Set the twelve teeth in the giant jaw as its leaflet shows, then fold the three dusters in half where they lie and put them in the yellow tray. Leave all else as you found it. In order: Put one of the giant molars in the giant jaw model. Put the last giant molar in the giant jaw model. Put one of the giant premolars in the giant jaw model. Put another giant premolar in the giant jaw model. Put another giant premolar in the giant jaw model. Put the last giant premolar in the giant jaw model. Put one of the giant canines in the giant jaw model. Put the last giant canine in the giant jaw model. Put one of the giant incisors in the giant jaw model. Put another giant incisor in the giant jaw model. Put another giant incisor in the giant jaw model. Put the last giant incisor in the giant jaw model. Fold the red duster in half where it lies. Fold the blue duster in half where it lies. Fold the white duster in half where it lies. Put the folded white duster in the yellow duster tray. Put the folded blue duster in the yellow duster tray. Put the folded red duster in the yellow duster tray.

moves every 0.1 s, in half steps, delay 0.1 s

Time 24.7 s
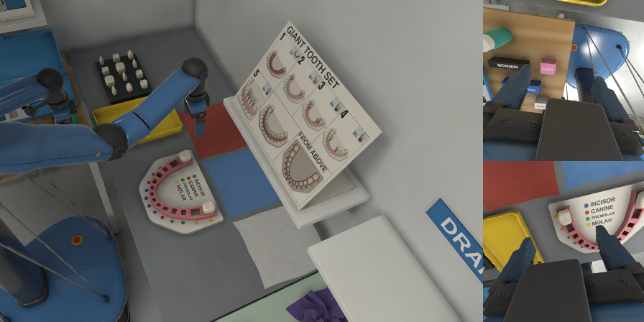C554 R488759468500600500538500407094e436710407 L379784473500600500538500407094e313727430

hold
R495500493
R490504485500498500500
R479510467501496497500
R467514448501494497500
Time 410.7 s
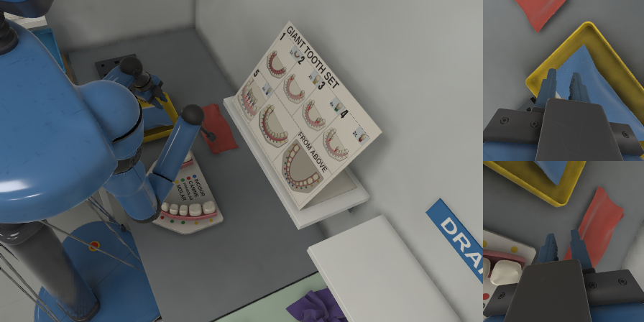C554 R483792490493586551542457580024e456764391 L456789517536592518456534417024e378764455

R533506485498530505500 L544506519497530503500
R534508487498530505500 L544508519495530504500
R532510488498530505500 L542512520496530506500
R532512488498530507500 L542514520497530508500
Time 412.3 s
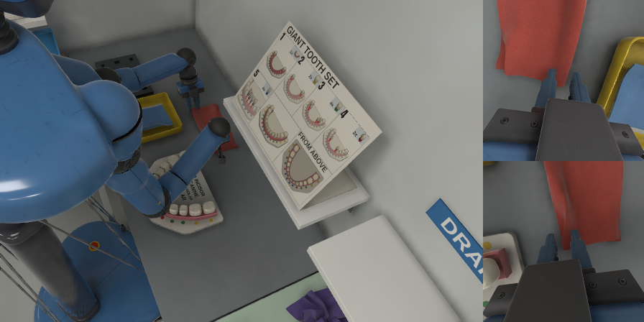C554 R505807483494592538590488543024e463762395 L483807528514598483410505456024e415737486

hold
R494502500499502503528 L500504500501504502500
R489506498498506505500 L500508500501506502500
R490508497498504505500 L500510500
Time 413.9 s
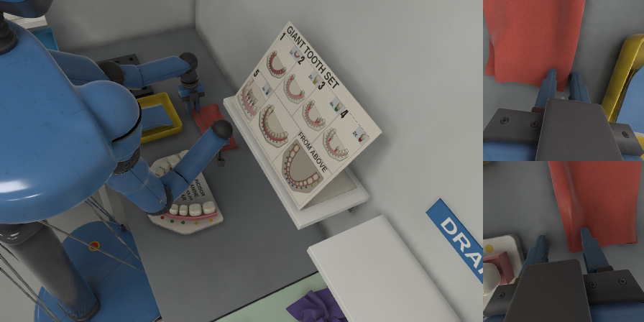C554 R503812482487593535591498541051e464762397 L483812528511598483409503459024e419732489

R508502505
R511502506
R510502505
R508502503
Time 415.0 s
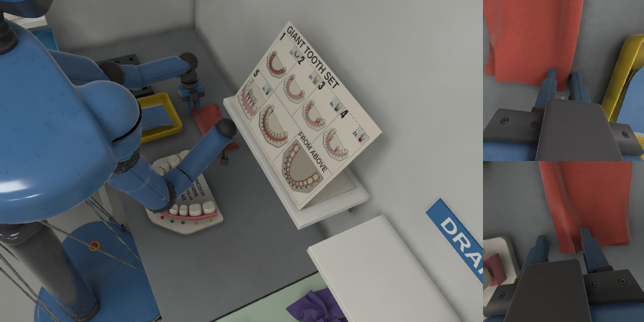C554 R506812484487593535591498541051e466761399 L483812528511598483409503459024e419732489

R508502505
R508502505
R509502507
R509502507
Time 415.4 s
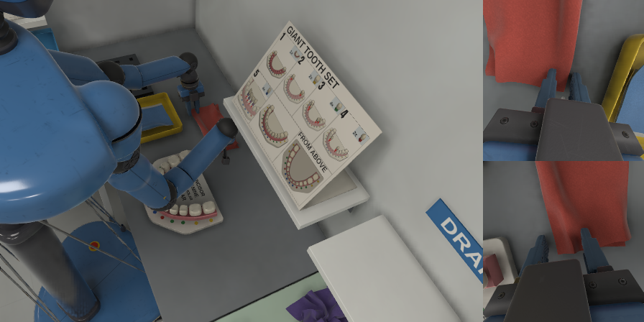C554 R507812485487593535591498541051e467761400 L483812528511598483409503459024e419732489

R508504505
hold
R503502501
R503502501
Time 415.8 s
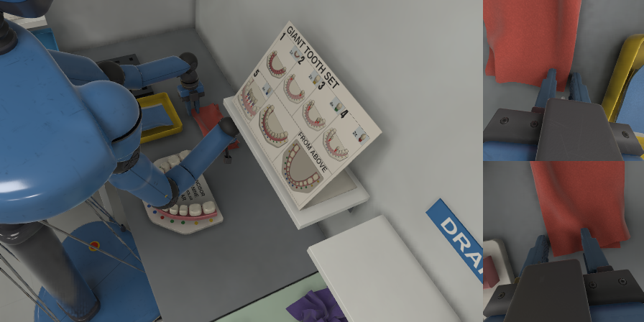C554 R509812486487593535591498541051e469760401 L483812528511598483409503459024e419732489

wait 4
R503496501500500500497
R503490501
R498486501
R493484498
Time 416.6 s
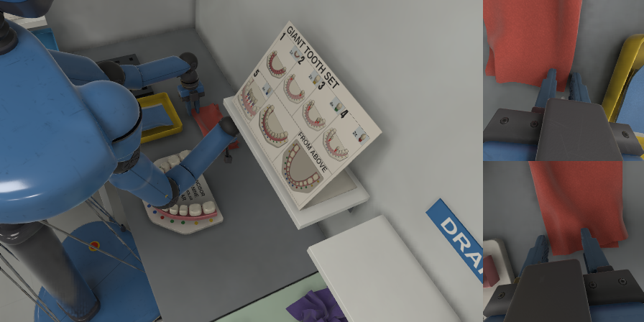C554 R509811486487593535591498541052e469760402 L483812528511598483409503459023e419732489

R490488495
R489494494501500502497
R492504497
R497510499498500501497
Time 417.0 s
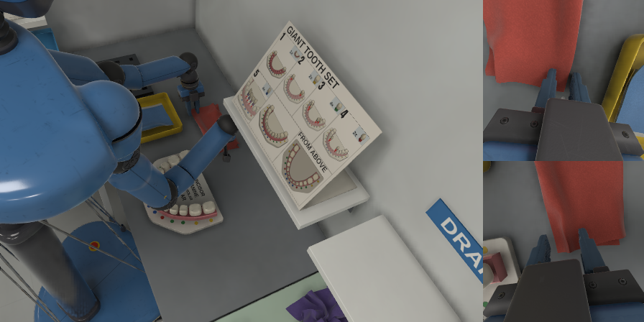C554 R507808485486593535591498541045e468760400 L483812528511598483409503459024e419732489

R500512500
R503512503500500500497
R503510503
R503508501
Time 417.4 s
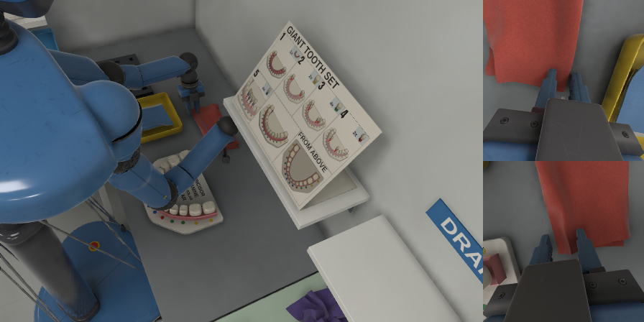C554 R507811485486593535591499541039e468760401 L483812528511598483409503459023e419732489

R503506501
R503504501
hold
R502504499500500500497
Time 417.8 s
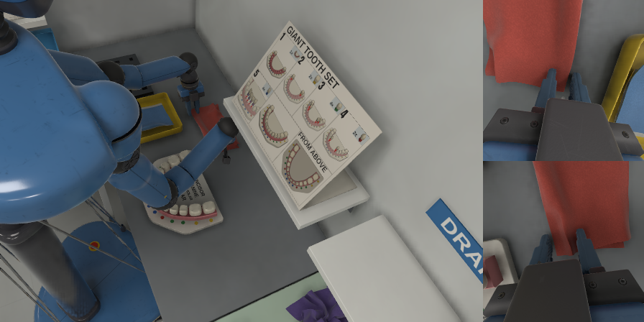C554 R507812485486593535591499541039e468760401 L483812528511598483409503459024e419732489

hold
hold
hold
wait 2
R500498500
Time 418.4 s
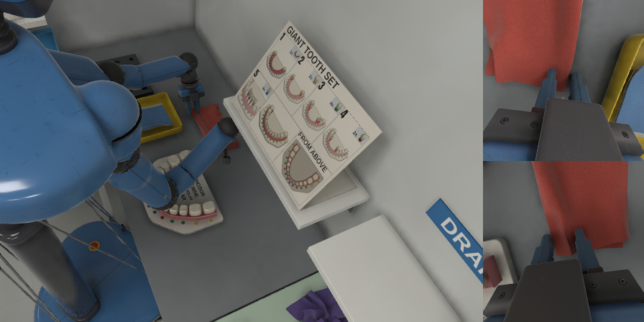C554 R508812485486593535591498541036e468760401 L483812528511598483409503459024e419732489

R500492500
R500486500
R499484498
R497484497
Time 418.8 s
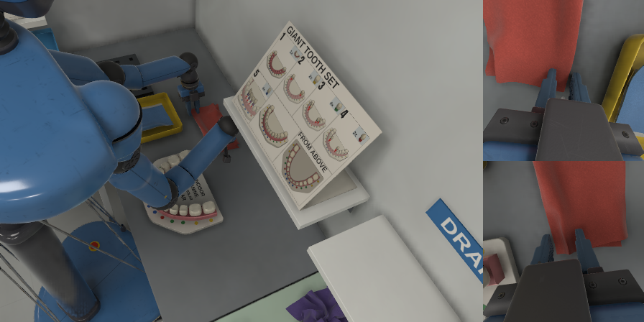C554 R507809485486593535591498541036e468760401 L483812528511598483409503459023e419732489

R494488496
R490492495
R487498494
R490500495
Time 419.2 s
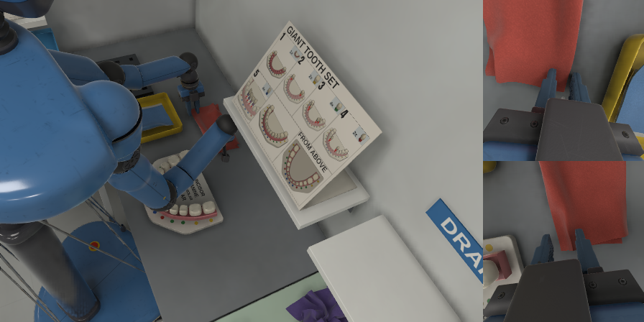C554 R506807484486593535591498541036e467761400 L483812528511598483409503459023e419732489

R493502498
hold
hold
hold
R497500499
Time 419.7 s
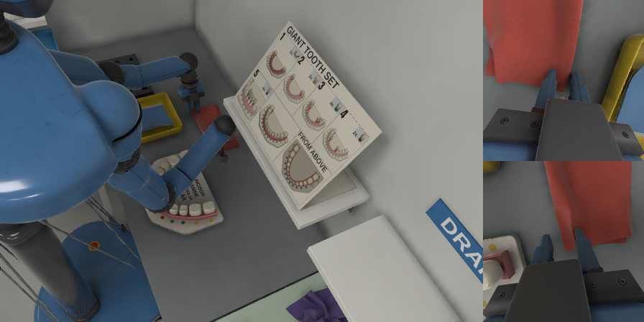C554 R504807484486593535591498541036e466761399 L483812528511598483409503459023e419732489

R495500498
R497502499
R500504500
R503504503
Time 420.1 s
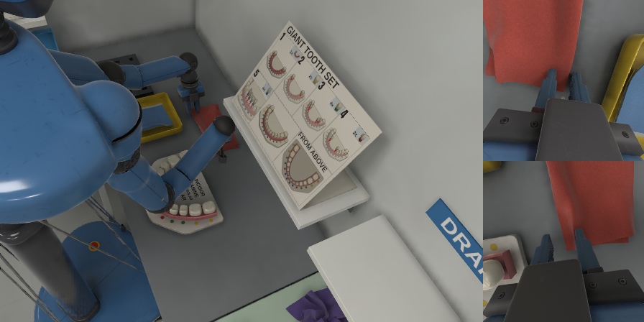C554 R504808483486593535591499541036e466761398 L483812528511598483409503459024e419732489

R508506503
R508506505
R508508505
R508508503
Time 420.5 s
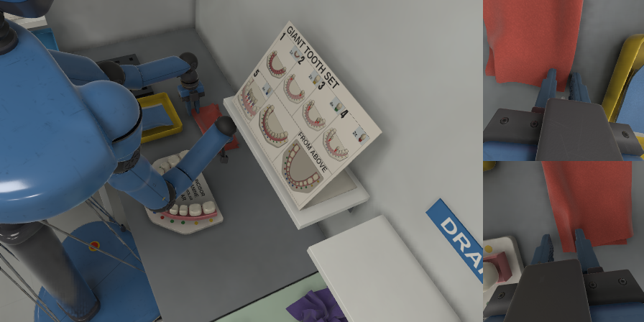C554 R505809484486593535591499541036e466761399 L483812528511598483409503459023e419732489

R505508502
R503508503
R503508501
R502506499
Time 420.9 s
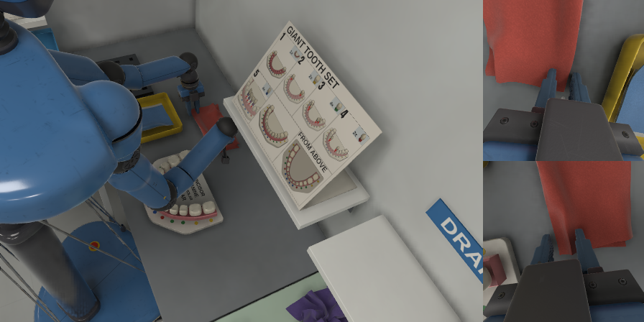C554 R506811485486593535591499541036e467761400 L483812528511598483409503459023e419732489

R500504500
hold
hold
R500496500
R500490500
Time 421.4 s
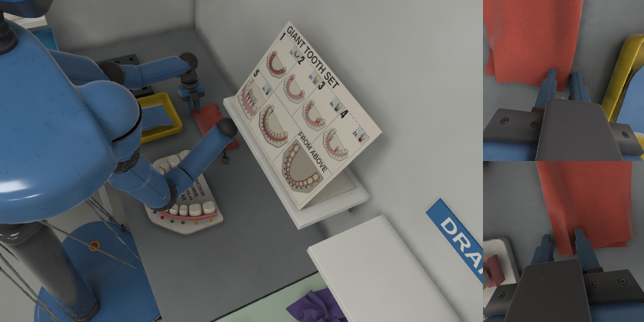C554 R506811485486593535591498541036e467761400 L483812528511598483409503459024e419732489

R500484500
R497480499
R494482496
R489488494
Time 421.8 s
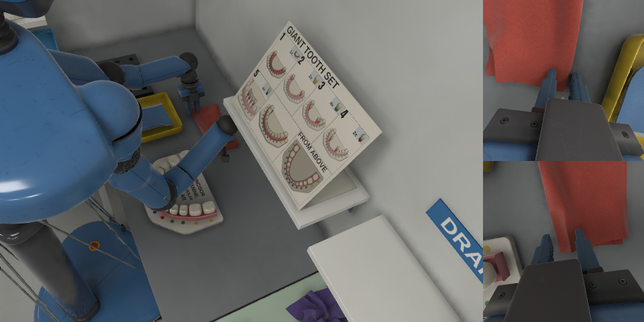C554 R506808484486593535591498541036e467761400 L483812528511598483409503459023e419732489

R483494494
R479500491
R482504492
R485508495
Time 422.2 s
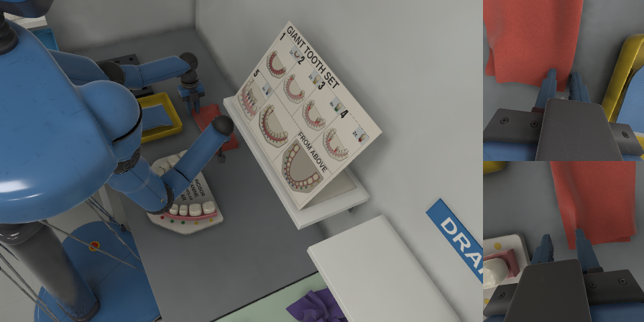C554 R502807482486593535591498541036e465762398 L483812528511598483409503459023e419732489

R492510497
R497512499
R505508502
R508504503
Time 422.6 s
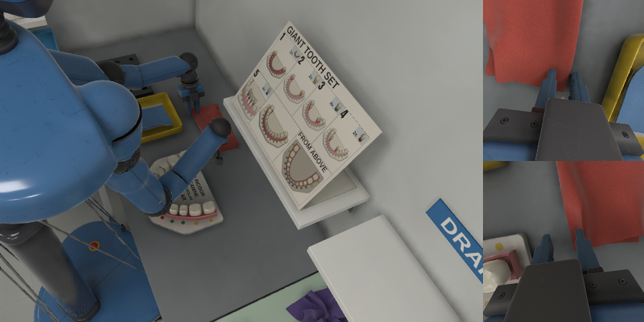C554 R501809482486593535591499541036e464762396 L483812528511598483409503459023e419732489

R510504505
R513504506
R516504507
R516504507
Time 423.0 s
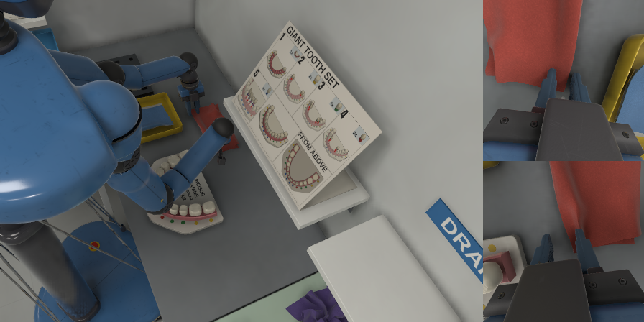C554 R503810483486593535591499541036e465762398 L483812528511598483409503459023e419732489

R514504508
R512504508
R511500506
R510500505
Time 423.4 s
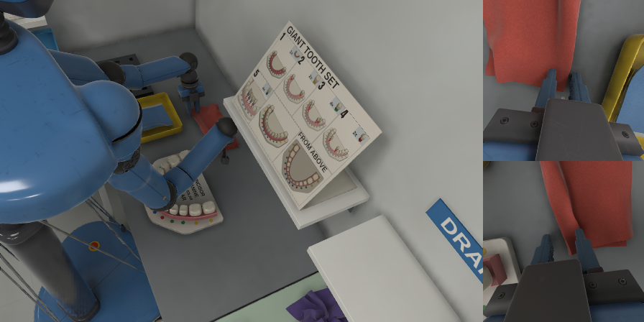C554 R506811485486593535591499541036e467761400 L483812528511598483409503459023e419732489

R508502503
R505504502
R503504501
R500506500
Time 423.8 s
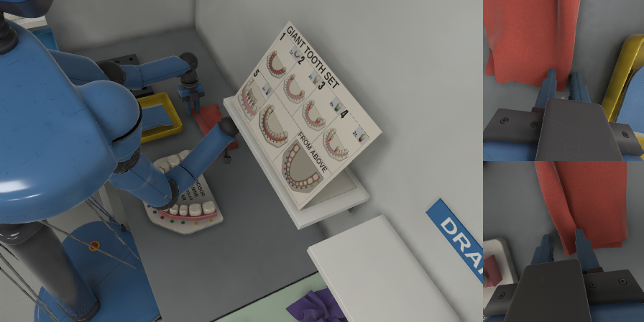C554 R508811485486593535591499541036e468760401 L483812528511598483409503459024e419732489

hold
hold
hold
R500504500500500500497
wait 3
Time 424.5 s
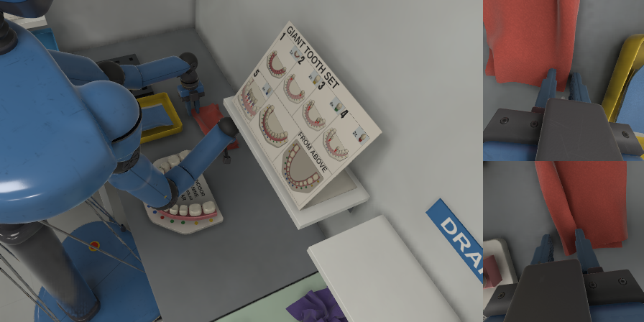C554 R508811485486593535591498541036e468760401 L483812528511598483409503459024e419732489

R499506498498500501497
hold
R497504499498500501497
hold
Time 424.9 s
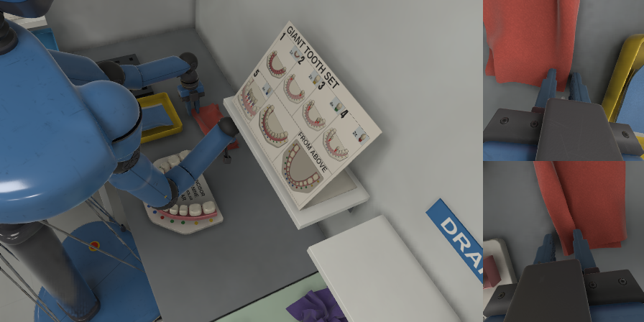C554 R508811485487593535591498541030e468760401 L483812528511598483409503459024e419732489

R497504499499500503497
hold
R497506499501500502497
hold
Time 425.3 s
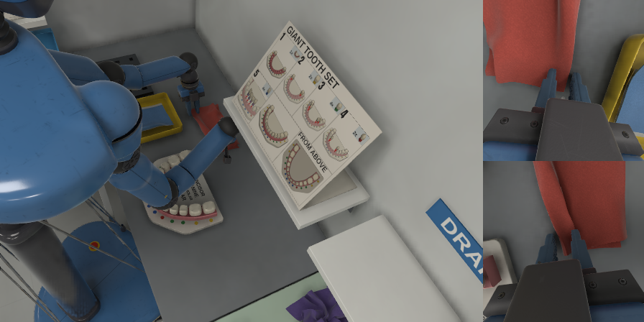C554 R508811485486593535591498541025e468760401 L483812528511598483409503459023e419732489

R497504499498500501500
L500502500498500501500
R500504500
R502504499
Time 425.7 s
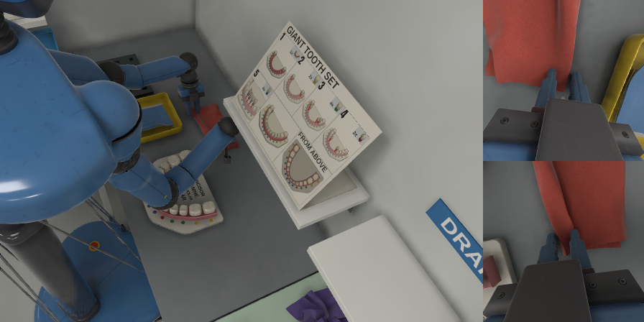C554 R508811486487593535591498541022e468760401 L483812528511598482409502459024e419731489

R502504499499500503497
R503504501500500500497
R503504501500500500500
R503504501
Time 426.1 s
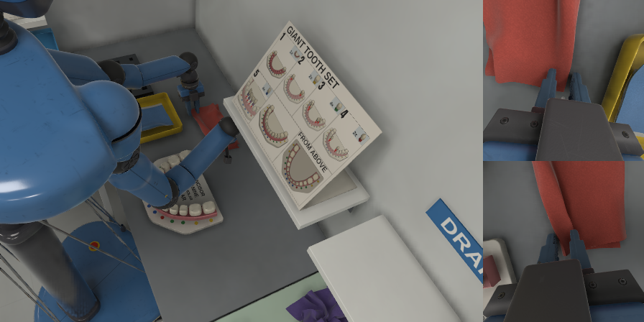C554 R509811486486593535591498541019e469760401 L483812528511598482409502459024e419731489

hold
R504504500
R505504502
R505504502
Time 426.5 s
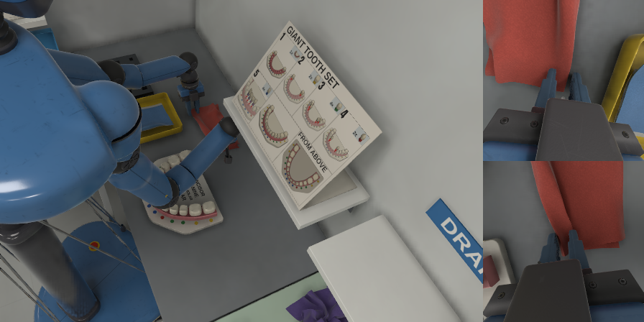C554 R509811486486593535591498541018e469760402 L483812528511598482409502459024e419731489

hold
R503502501
hold
hold
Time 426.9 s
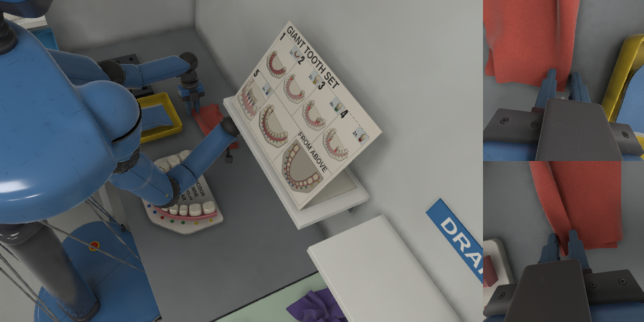C554 R509811486486593535591498541019e469760402 L483812528511598482409502459024e419731489

hold
R500500500
R502496499
R503496501
R503496503
